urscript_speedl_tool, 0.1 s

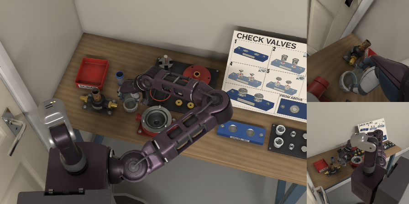R -150 1373 823, 0 100 0, -95 0 32, 40, tips 12 15 104, 18 67 105, 4 67 105, -11 60 102, -23 61 91. Base. Camera 1425, -4 86 51, 100 4 0

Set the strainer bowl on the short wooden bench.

speedl(in_tool([0.000, 0.000, 0.000, 0.00, 0.00, 0.00]), a=5)
rq_move(119)
set_thumb([0.003, -0.024, 0.001])
set_index([0.007, 0.023, 0.001])
set_middle([0.001, 0.022, 0.001])
set_ring([0.000, 0.020, 0.000])
set_little([0.000, 0.020, 0.000])
set_base([0.000, 0.000, 0.00])
